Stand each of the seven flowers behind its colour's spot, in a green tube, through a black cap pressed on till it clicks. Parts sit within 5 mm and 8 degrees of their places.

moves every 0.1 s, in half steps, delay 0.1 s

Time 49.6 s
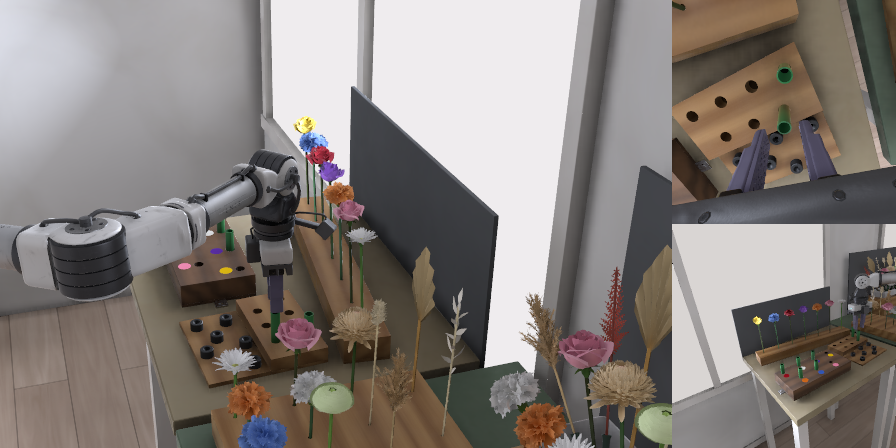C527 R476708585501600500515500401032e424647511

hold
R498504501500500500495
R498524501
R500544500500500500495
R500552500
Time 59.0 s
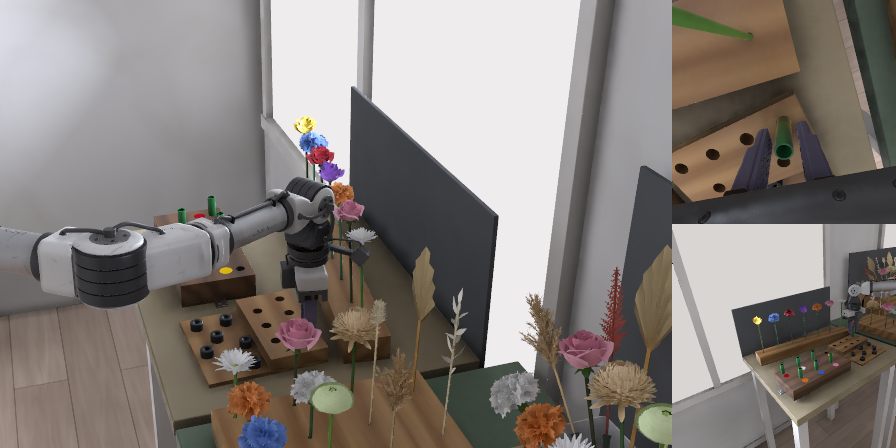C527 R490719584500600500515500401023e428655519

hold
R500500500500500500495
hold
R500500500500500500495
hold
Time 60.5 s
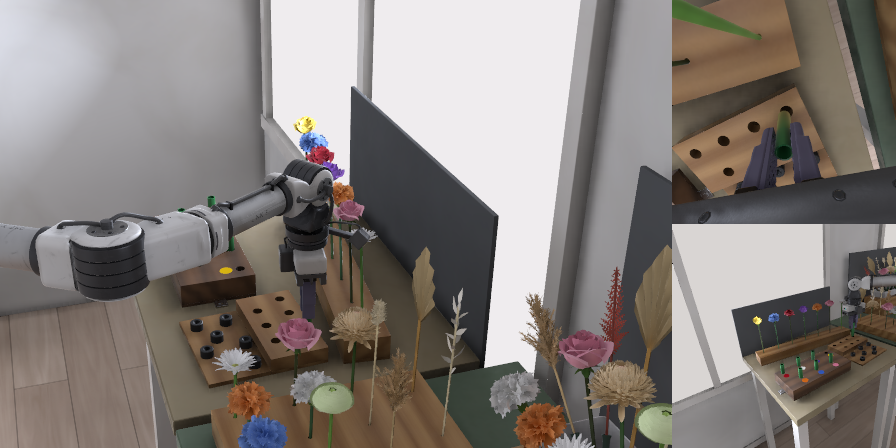C527 R489711586500600500515500401015e428652519

R455478575e511482533
R444486590e513484541
R441490596e513490545
R441490596e514494550
R441492596e513492557
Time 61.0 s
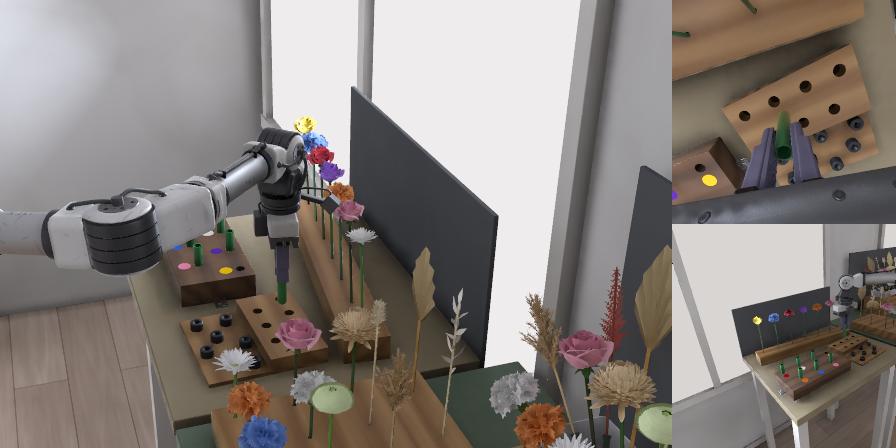C527 R476706607500600500515500401015e431647527

R443492595
R443494595
R444496593
R445502587e507500562
R458508569e504498553
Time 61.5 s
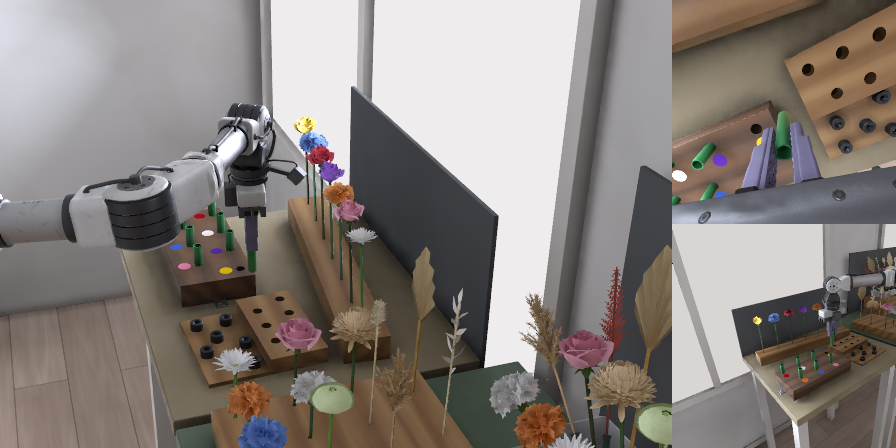C527 R461704631500600500515500401015e434647544

R471512548e501500536
R486508524
hold
hold
hold
R500512500
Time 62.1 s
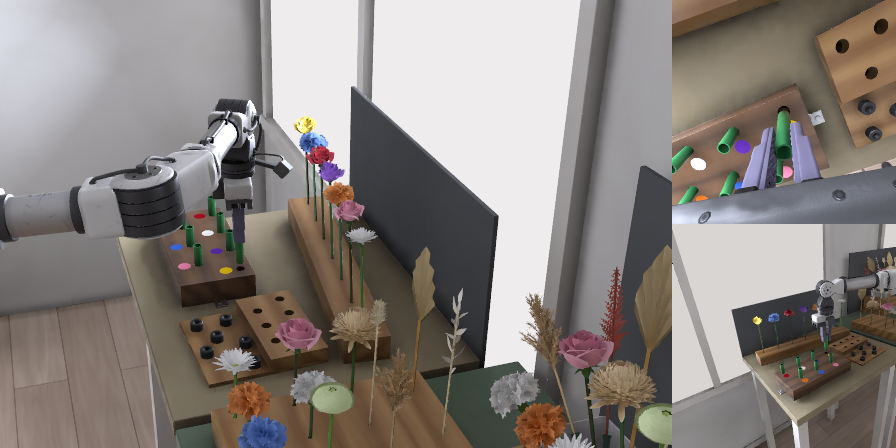C527 R456706640500600500515500401015e434647552

R500522500502500499500
R500526500
R502526499
R502532499
R500538500
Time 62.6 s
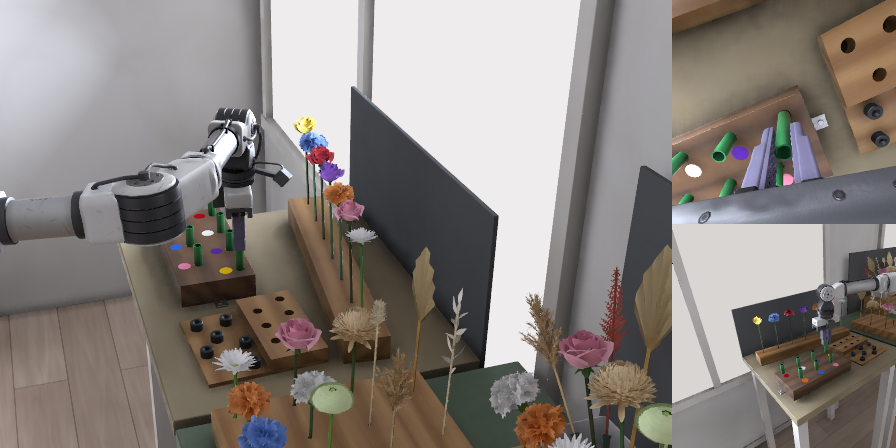C527 R456711640500600501515501401015e435649552

R498542501
R500542500e501516502
R499528498
hold
hold
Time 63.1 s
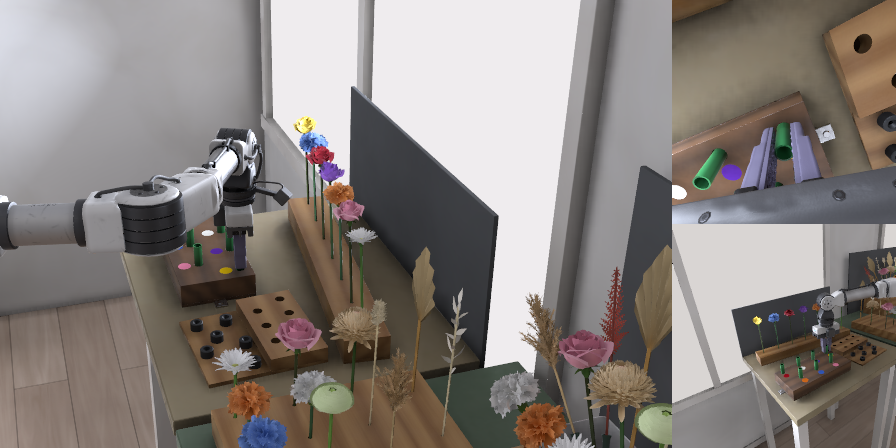C527 R456719640501600501515501401015e435653552

hold
R500508500499500503517
hold
hold
R500508500500500500500
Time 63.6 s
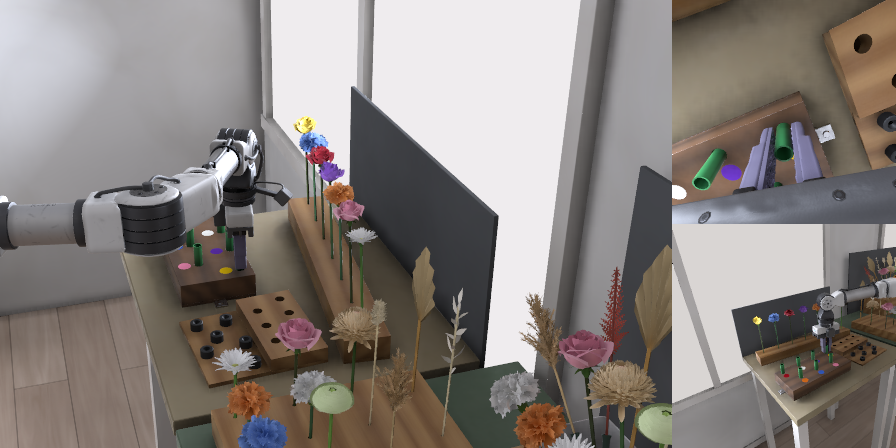C527 R456720639500600501515501401024e435654552

R500500500
hold
hold
hold
hold
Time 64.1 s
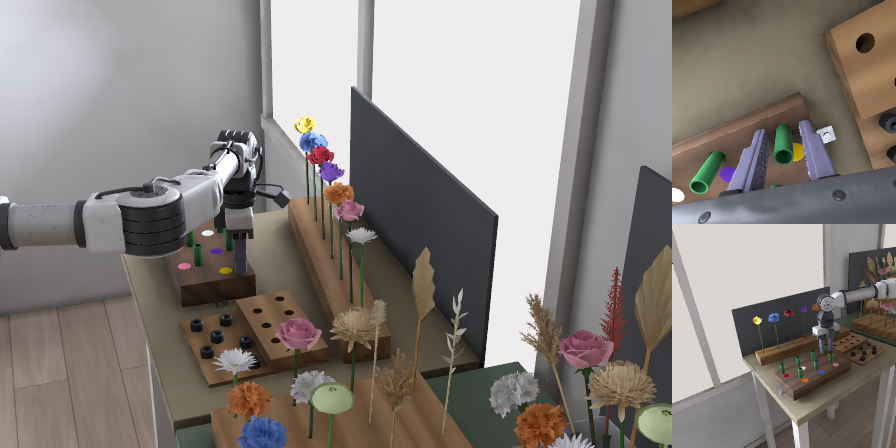C527 R456720640500600501515501401032e435654552

hold
hold
hold
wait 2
R500474500
R499446498
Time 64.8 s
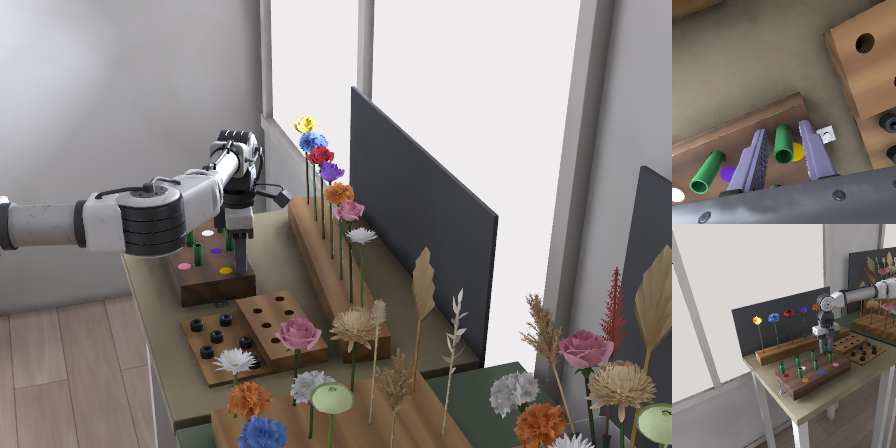C527 R456720639500600501515501401032e435654552

R497416495e496454493
R496406489e494446489
R491412480
R485436469
R480470456
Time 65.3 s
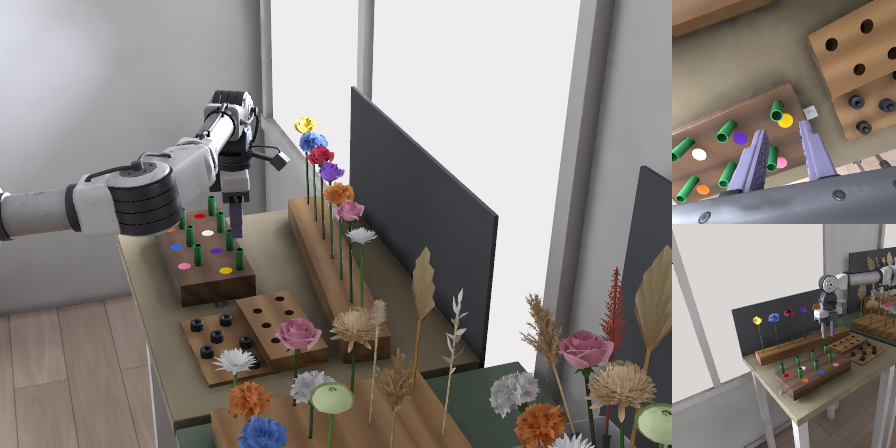C527 R455699636500600501515501401032e434644549

R476502445
R471536431e491510430
R470556425
R467566420
R466568421
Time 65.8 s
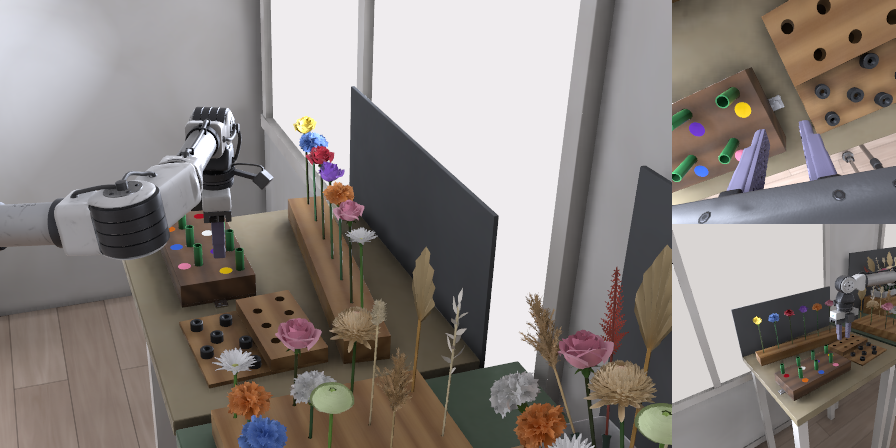C527 R448705620501600501515501401032e432644533

R466568423e477526426
R469566431
R478556448
R484544467
R494524485
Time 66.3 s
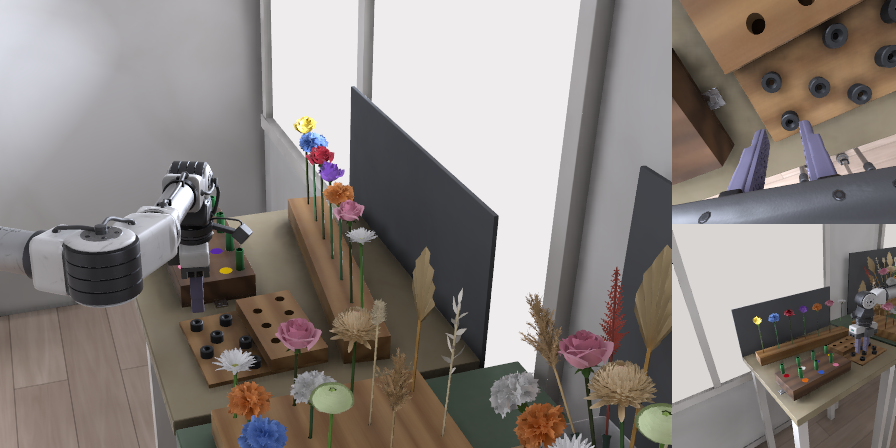C527 R441721603501600501515501401032e426652515

hold
hold
hold
R501514502
R501528502
R500534500
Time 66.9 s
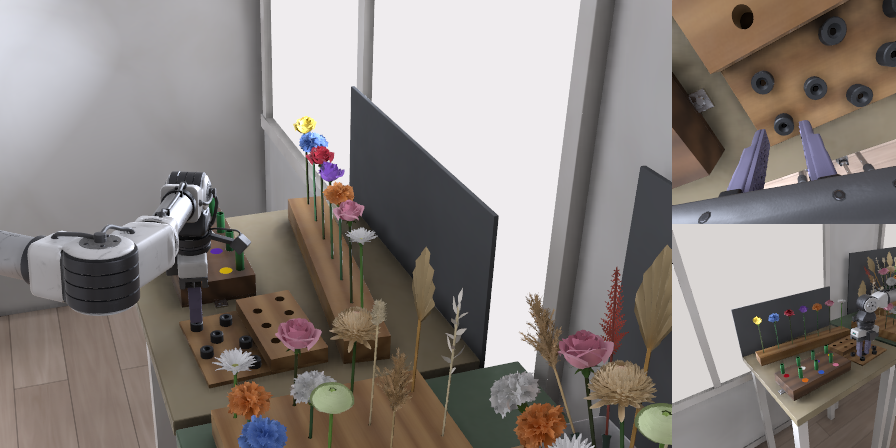C527 R440725602500600501515501401032e426654514

R500530500
R500522500e501506502
R500512500
R500504500
hold
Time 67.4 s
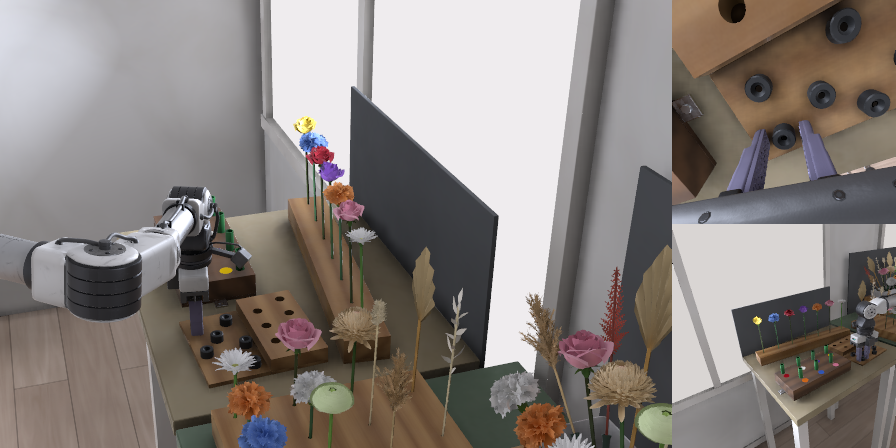C527 R441731602500600501515500401032e426657514

R500500500498498501468
hold
R500500500500500500500
hold
hold
hold
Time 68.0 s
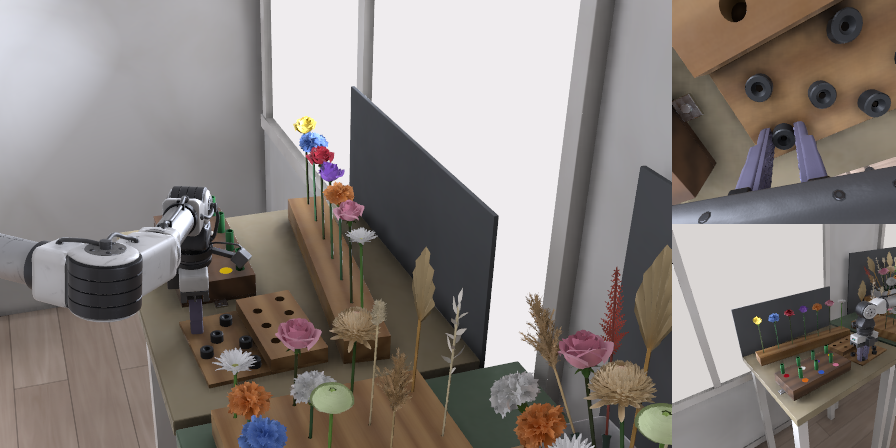C527 R441731602500600500515500401021e426657515

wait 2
R500472500
R500442504
R499422523501500497500e506460519
R498420547500500496500e514454538
R497430577500500496500e524458569
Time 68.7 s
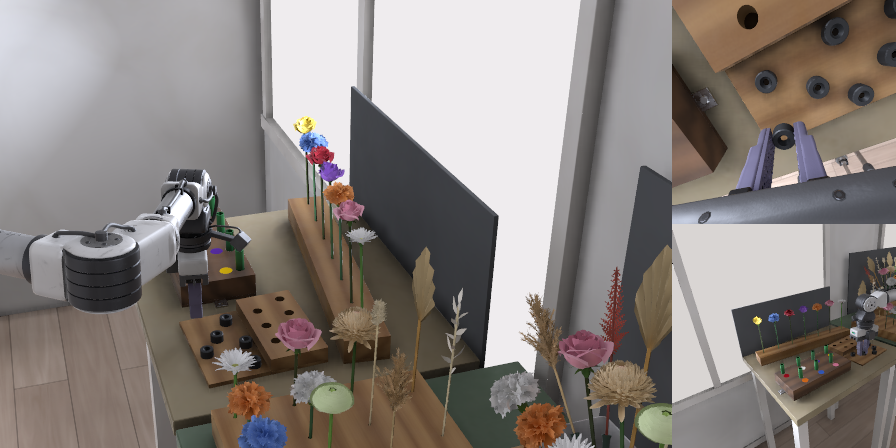C527 R440721604501600501515500401021e426652515

R494446597501500493500e528468588
R495460610502500492500e527478599
R494472613501500490500e522482607
R495482615501500490500e517488609
R494488618503500489500e511496611
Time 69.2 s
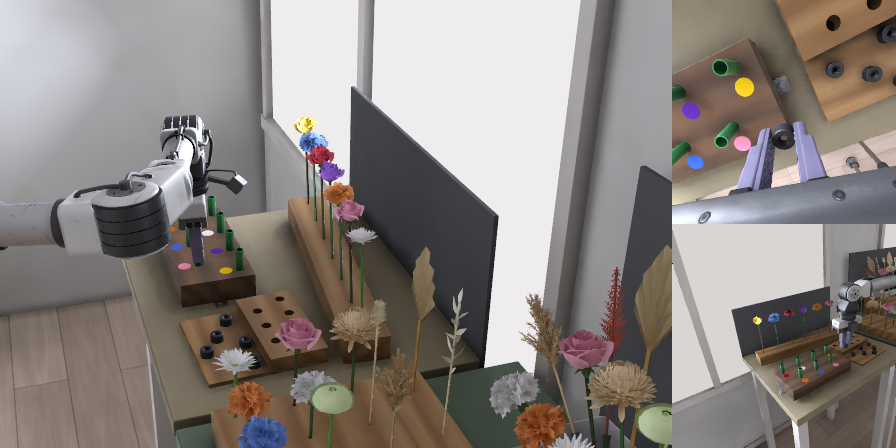C527 R439707628507600501515500401021e433644538

R494494618504500491500e503498610
R494496618504500491500e496498609
R496498617501500490500e488496611
R494500618501500490500e481502615
R494500618503500489500e474504615
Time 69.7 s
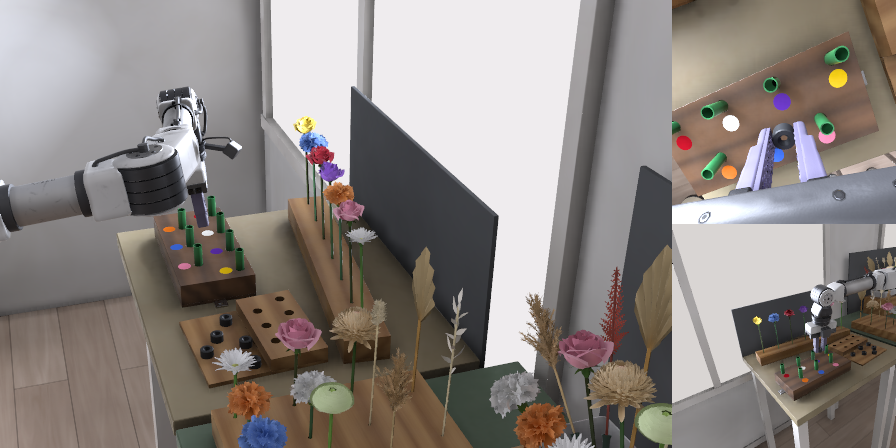C527 R437706658515599502515500401021e433643567

R494502618503500489500e467508610
R496504614503500489500e460508609
R496506609501500490500e453510601
R497510586502500492500
R499512560502498495500
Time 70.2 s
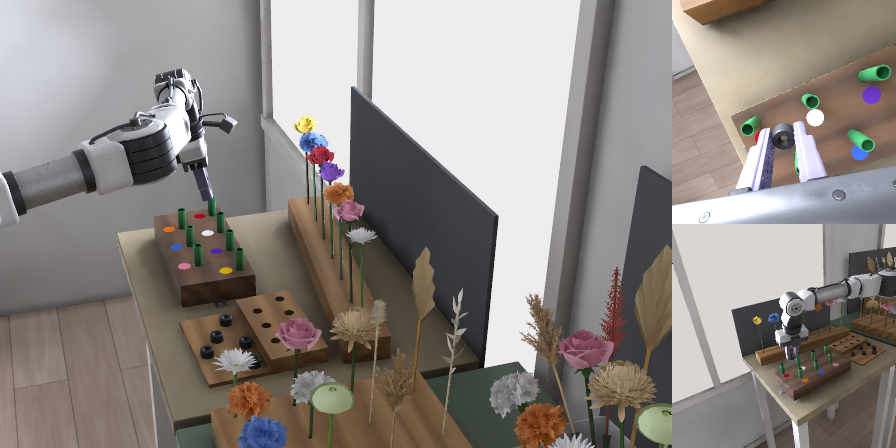C527 R436706688523597503515500401021e423645596

R500510530
R501504511
hold
hold
R502512499
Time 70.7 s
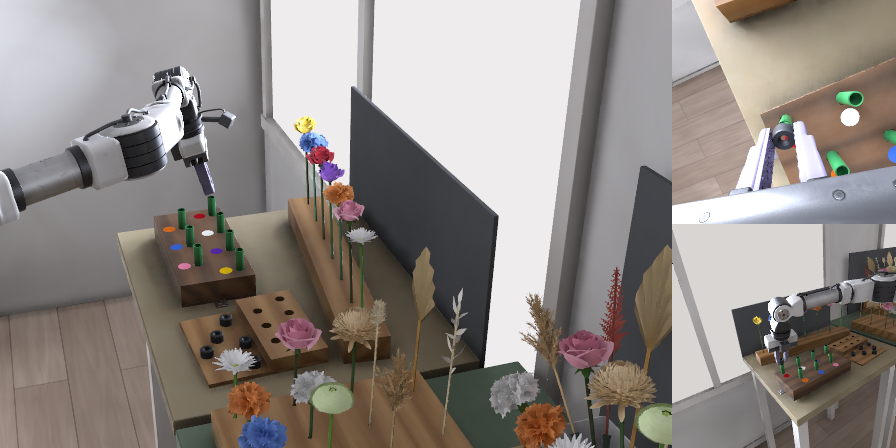C527 R435708696525597504515500401021e419647604

R502520499
R502520499500502500500
R504510500
R507504501
R510502501
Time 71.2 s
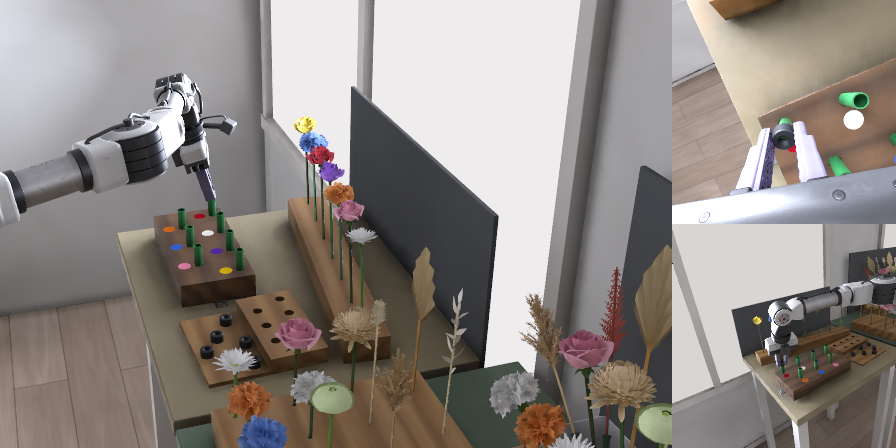C527 R436711696525597504514501401021e419649604

R508502502
R507500501
R503502501498500513500
R502504499497500527500
R497508499496500534500
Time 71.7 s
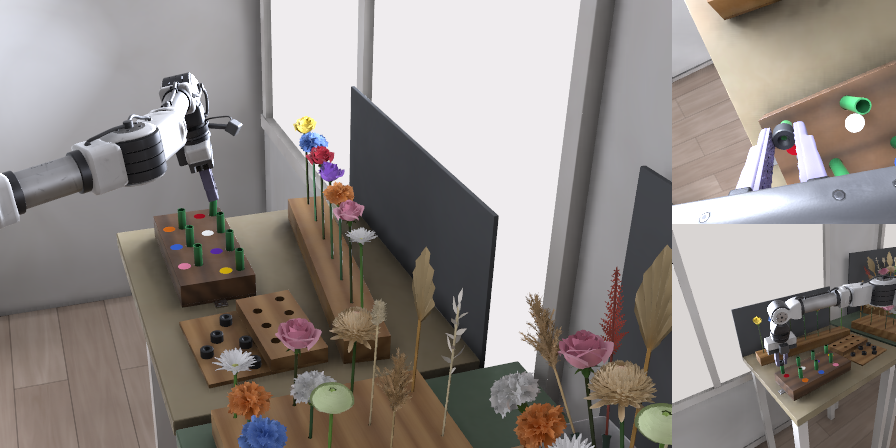C527 R437711696519598503515500401021e419650604

R495508498495500532500
R493506499496500523500e489508517
hold
hold
hold
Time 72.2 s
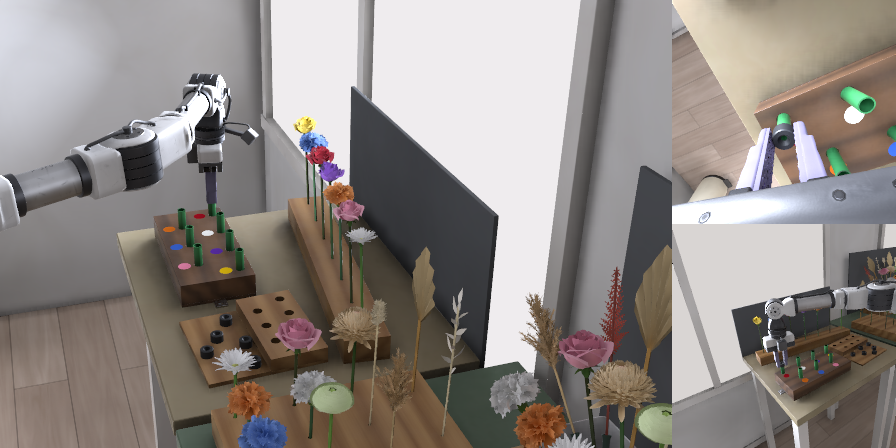C527 R436713696499600501515501401021e417654608

R502508499
R502516499
R500524500
R500530500
R500532500
R502530499
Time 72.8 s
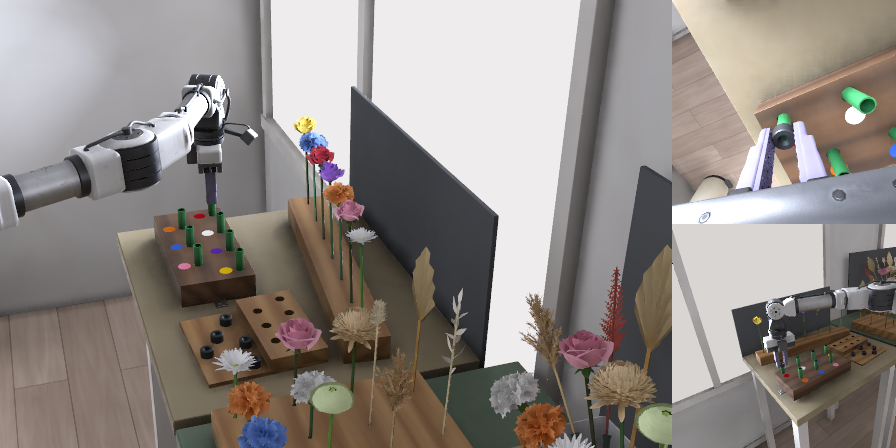C527 R436713696500600502515502401021e417654608

R502518499
R502506499
R501494502
R501482502
R500478500
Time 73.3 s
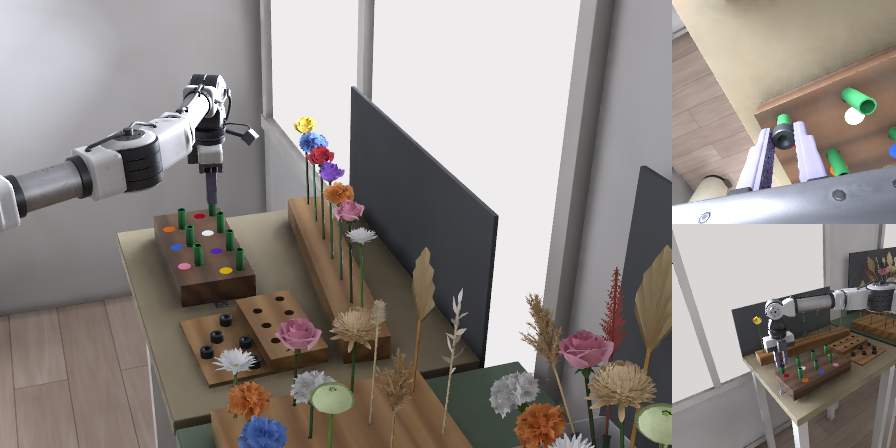C527 R436713696499600501515501401021e417655608

R499484498
R500494500
hold
hold
hold
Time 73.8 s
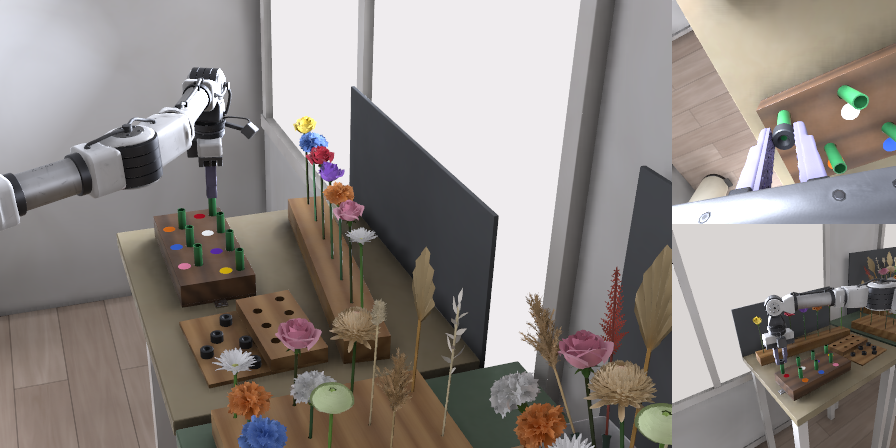C527 R436710696499600501515501401021e417653608

R500510500501500502500
R498518501503500505500
R500518500
R500512500502500504511
R500508500
hold
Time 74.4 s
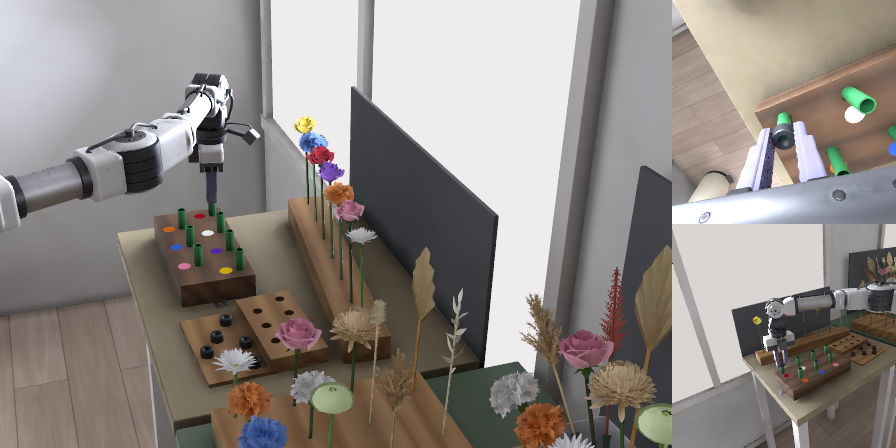C527 R436713696497600502514502401021e417655607

hold
hold
hold
hold
hold
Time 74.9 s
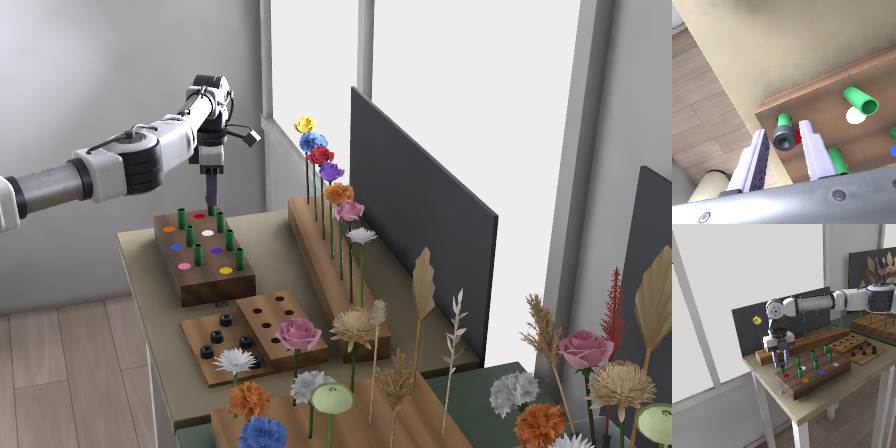C527 R436713696496600502514503401032e417656607

hold
hold
hold
hold
hold
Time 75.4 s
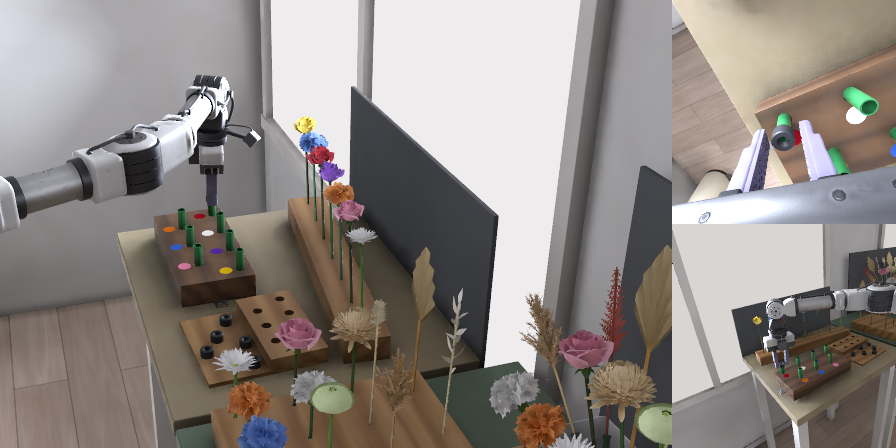C527 R436713696496600502514503401032e417656607

hold
hold
R499480494499498498500
R502462483e511474483
R507462455e530470456
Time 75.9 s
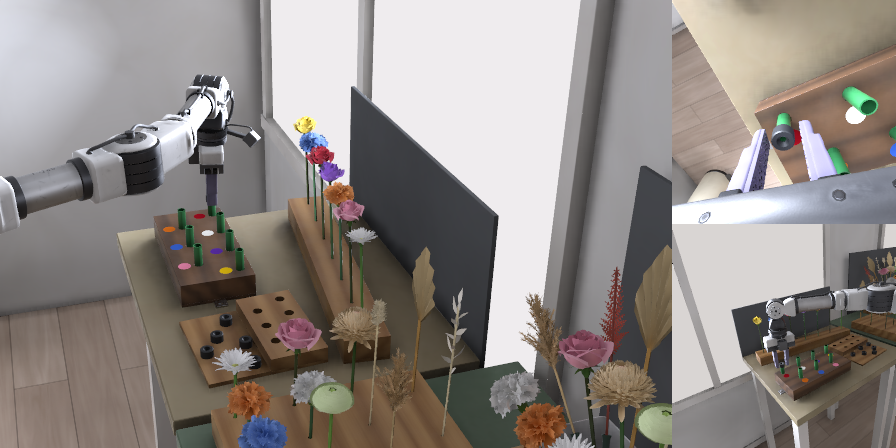C527 R436712696497600502515503401032e418655607

R514478426
R518492404
R520496395e550494395
R520500391497500499500e540494391
R521504388e532492389
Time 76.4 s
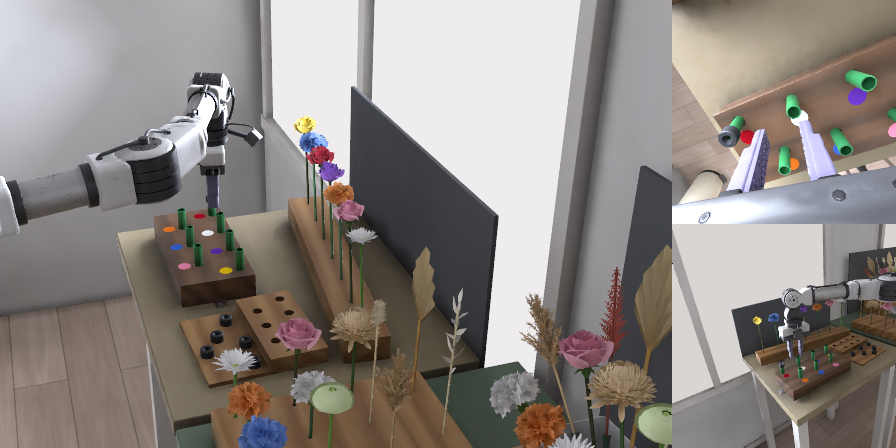C527 R440707677498600502515503401032e428651587

R521508388e525496388
R522510387e519502389
R522512390e512504393
R522512390e505502392
R520516391
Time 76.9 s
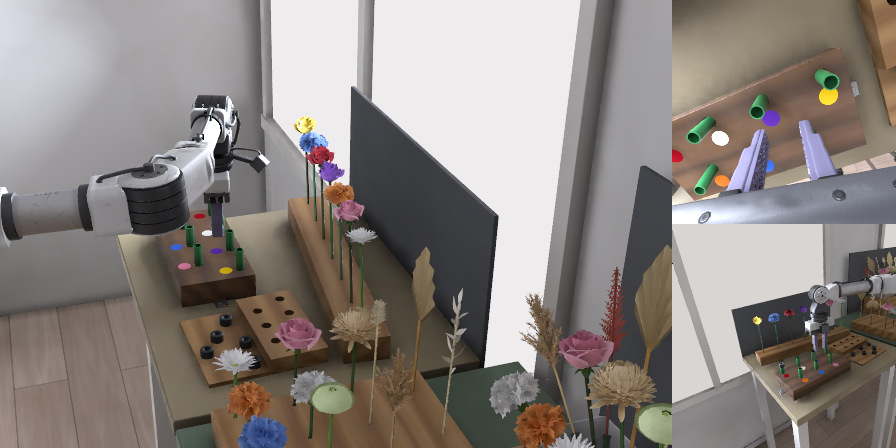C527 R445708649499600501515502401032e435650559

R520516391499500498500
R520520391e487508402
R519524394e482508405
R517534399e478512410
R517542411e477516426
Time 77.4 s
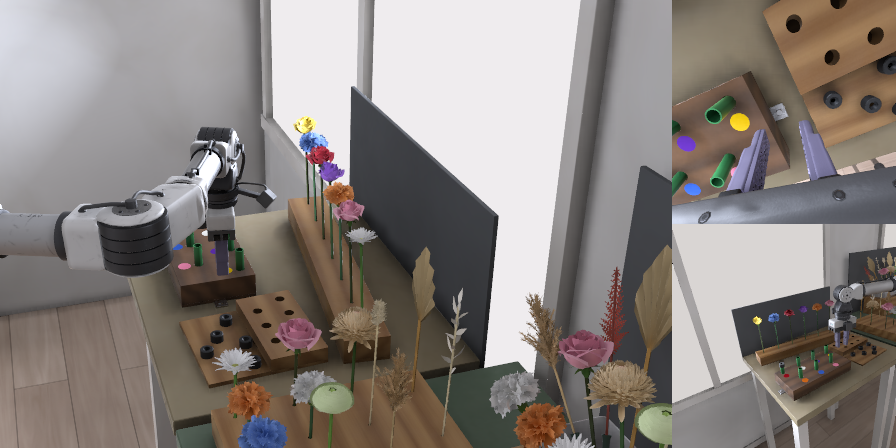C527 R450713621500600501515501401032e432652532

R513546436
R508540464497500499500
R502526487
hold
hold
